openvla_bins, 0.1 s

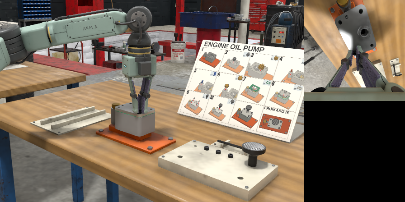R -36 16 1036, -1 96 27, 90 -10 42, 8. Base. Camera 420, 1 -96 -28

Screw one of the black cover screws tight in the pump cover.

128 128 128 128 128 128 40 128 128 128
